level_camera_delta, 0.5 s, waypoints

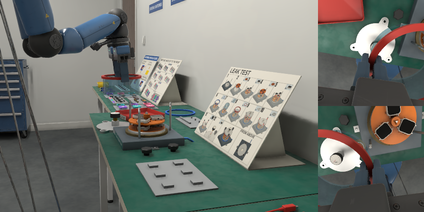R -130 121 1247, 11 99 -1, 27 -4 -96, 11. L -171 120 1389, 10 99 5, 28 2 -96, 11. Base. Camera 342, 0 18 98, 100 -1 0

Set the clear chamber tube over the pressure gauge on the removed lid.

R464558545499500500489 L464557546502499501490 B500500500
